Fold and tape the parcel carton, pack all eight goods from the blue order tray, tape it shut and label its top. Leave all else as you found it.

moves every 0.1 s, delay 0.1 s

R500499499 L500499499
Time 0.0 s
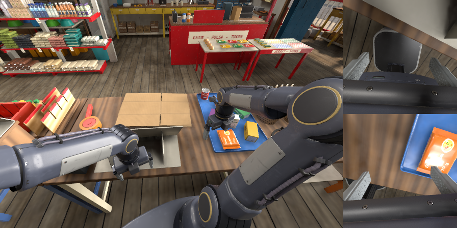C546 R550640352500600500591500542110e559539287 L462644307500600500591500542110e425539255 E475545

R500497499 L500497499
R500491499e500492500 L500491498e500492500
R499483498e500483500 L500483498e500483500
R499476498e500478499 L500477499e500478499
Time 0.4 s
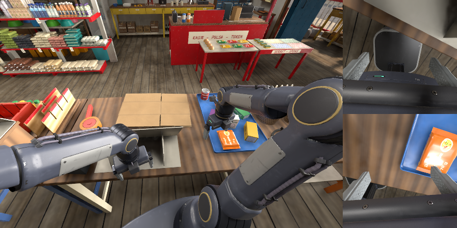C546 R550640352500600500591500542110e559540287 L462643307500600500591500542110e425540255 E475546

R500473499e500479497 L499474499e499478498
R500474499e500479498 L499474499e499478497
R500478499e500479500 L500479499e500479500
R499479499e500479501 L500480499e500479501
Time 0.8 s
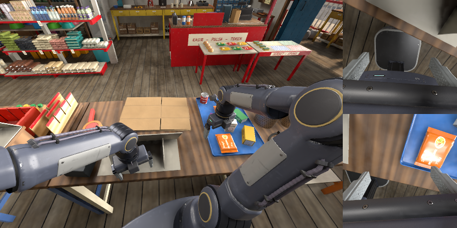C546 R550639352500600500591500542110e559540286 L462642307500600500591500542110e425540254 E475545

R500479499e500479501 L500479499e500479501
R500479498e500480500 L500479498e500480500
R500480499e500479500 L500480498e500479500
R499485499e500480504 L500485498e501480504
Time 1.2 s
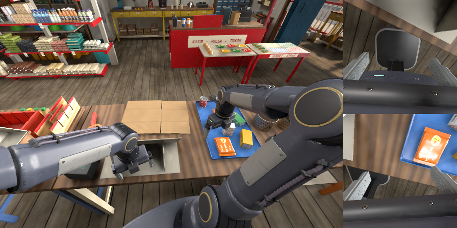C546 R550639352500600500591500542110e559540286 L462642307500600500591500542110e425540254 E475545

R499492499e500487503 L499493499e501488504
hold
R500500498
hold
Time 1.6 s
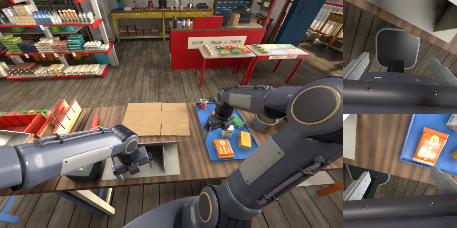C546 R550641352500600500591500542110e559539287 L462644307500600500591500542110e425539255 E475545

hold
E501500
E516500
E544499
E573498
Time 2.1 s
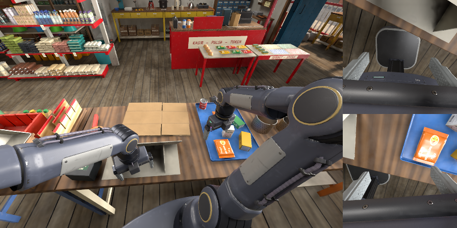C546 R552641351500600500591500541110e560539286 L463644308500600500591500541110e426539256 E476545

E588498
E582498
E555499
hold
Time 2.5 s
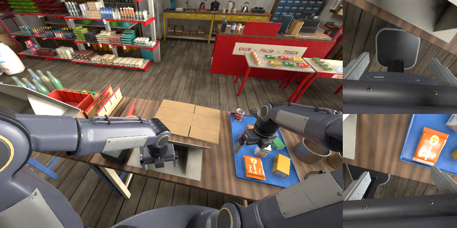C545 R587641328500600500599500510110e574539264 L489644314500600500599500510110e437539277 E494545

hold
hold
hold
hold
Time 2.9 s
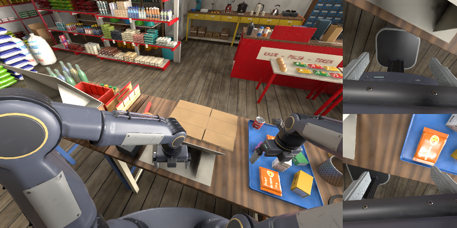C545 R596641319500600500600500500110e577539256 L497644315500600500600500500110e442539283 E500545

hold
R499482499 L500483499
R499466499 L500467499
R499459498 L499460498
R499460499 L498460498
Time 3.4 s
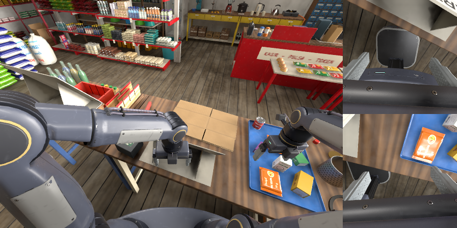C545 R596632318500600500600500500110e576538252 L497635314500600500600500500110e440538280 E500545

R499460500 L499460499
R499463499 L499464500
R499478499 L499478499
R499492499
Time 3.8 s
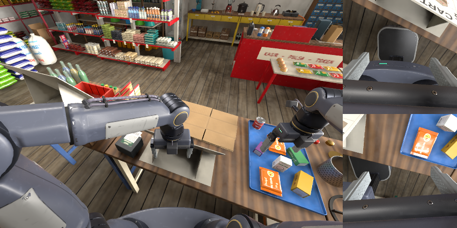C545 R596616319500600500600500500110e574538246 L497619315500600500600500500110e435537274 E500545

L500499499
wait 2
L499500499
R499499498
L498500498
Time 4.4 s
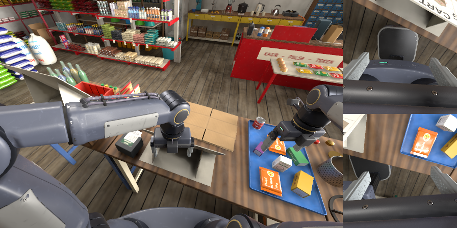C545 R596616319500600500600500500110e574538246 L497619315500600500600500500110e435537273 E500545

hold
hold
hold
B500501502
B501503508
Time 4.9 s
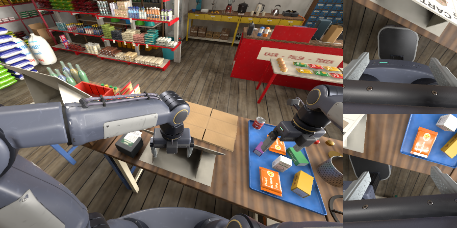C545 R596615318500600500600500500110e573538246 L497619314500600500600500500110e435537273 E500545

B502506516
B503509524
B504512533
B504514541
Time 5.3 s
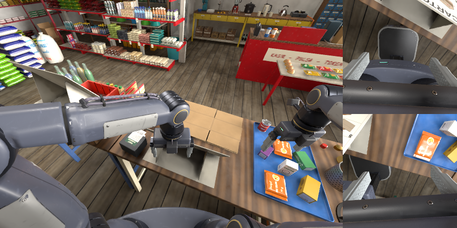C545 R596616318500600500600500500110e572538247 L497619314500600500600500500110e433537273 E500545

B505518549
B506521556
B507522561
B507525569
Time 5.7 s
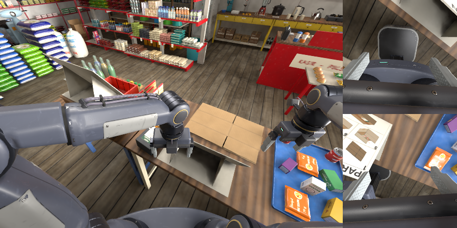C545 R596615318500600500600500500110e573538246 L497619314500600500600500500110e434537273 E500545

B507526572
B507528577
B508529579
B508531584
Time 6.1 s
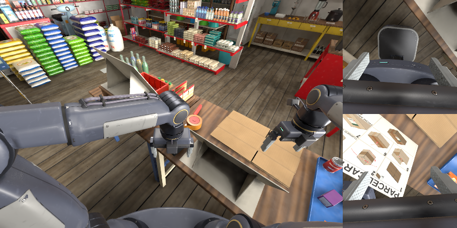C545 R596615318500600500600500500110e573538245 L497619314500600500600500500110e435537273 E500545

B508531584
B508531583
B508530583
B508530583
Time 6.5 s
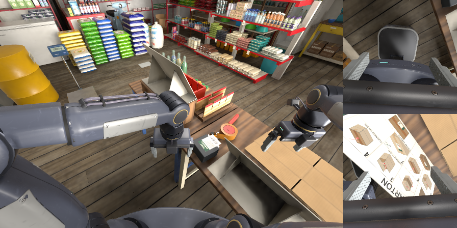C545 R596615318500600500600500500110e572538248 L497619314500600500600500500110e432537271 E500545

B508529581
B508529578
B507527574
B507525569
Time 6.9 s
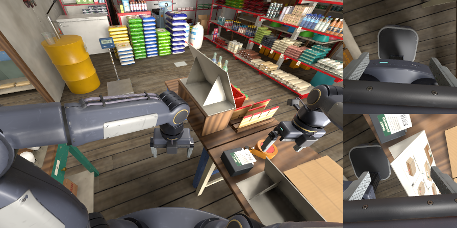C545 R596615318500600500600500500110e572538248 L497619314500600500600500500110e432537272 E500545

B507523564
B506521557
B505518550
B505516544
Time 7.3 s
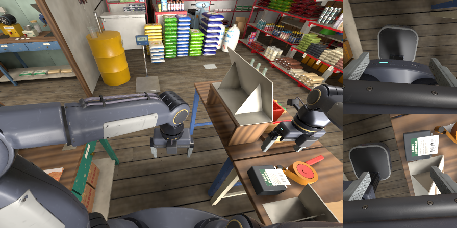C545 R596615318500600500600500500110e573538247 L497619314500600500600500500110e433537272 E500545

B504513536
B503510527
B502507519
B501504510
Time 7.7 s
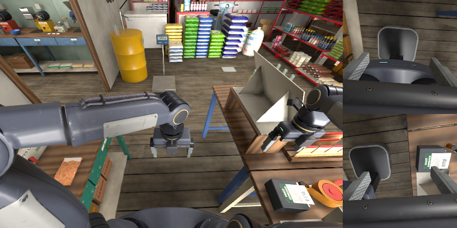C545 R596615318500600500600500500110e574538246 L497619314500600500600500500110e435537273 E500545

hold
hold
hold
hold
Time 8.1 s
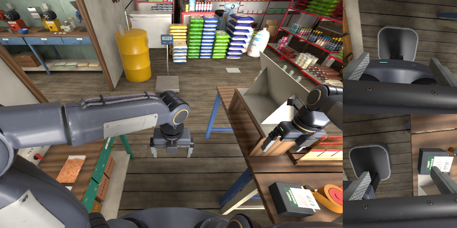C545 R596615318500600500600500500110e574538246 L497619314500600500600500500110e435537273 E500545

hold
B501500500
B504500500
B508500500
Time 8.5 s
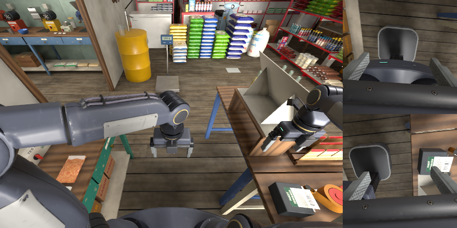C545 R596615318500600500600500500110e573538246 L497619314500600500600500500110e435537273 E500545

B512501500
B517501501
B521501501
B525501501
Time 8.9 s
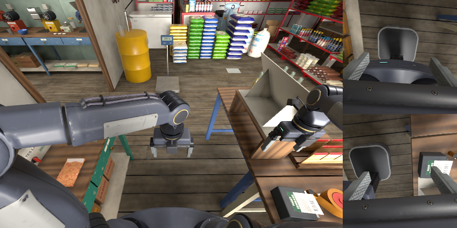C545 R596615319500600500600500500110e574538245 L497619315500600500600500500110e435537273 E500545

B528501500
B533501501
B538502501
B541502501
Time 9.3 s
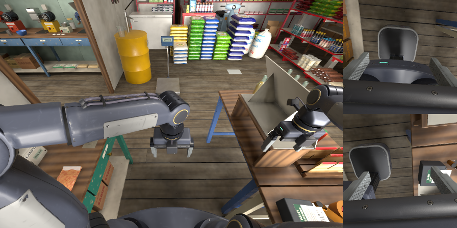C545 R596615318500600500600500500110e573538244 L497619314500600500600500500110e435537272 E500545

B545502501
B548502501
B552502501
B554502501
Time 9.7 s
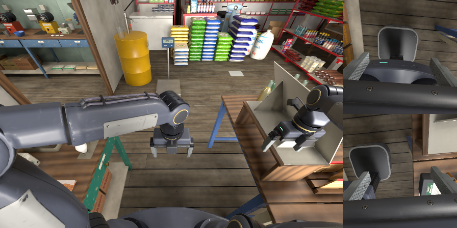C545 R596615319500600500600500500110e573538246 L497619314500600500600500500110e435537274 E500545

B558503502
B559503502
B563503501
B566502501
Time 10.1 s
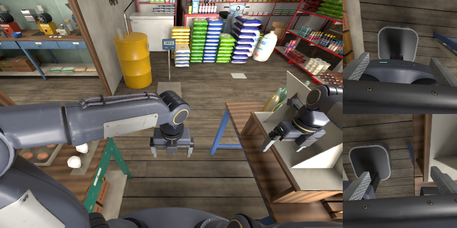C545 R596615319500600500600500500110e574538243 L497619314500600500600500500110e435537270 E500545

B567503502
B570503502
B571503502
B573503502
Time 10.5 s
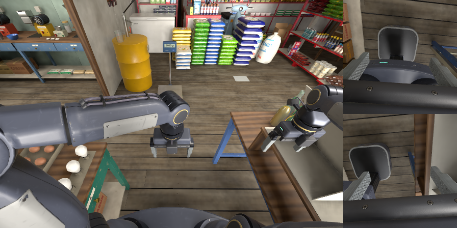C545 R596615318500600500600500500110e573538246 L497619314500600500600500500110e435537273 E500545

B575503502
B574503501
B575504501
B578504502
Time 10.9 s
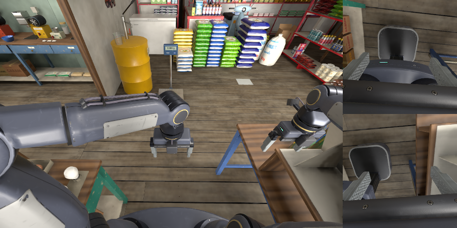C545 R596615318500600500600500500110e574538242 L497619314500600500600500500110e435537269 E500545

B578503502
B577503502
B577503502
B578504502
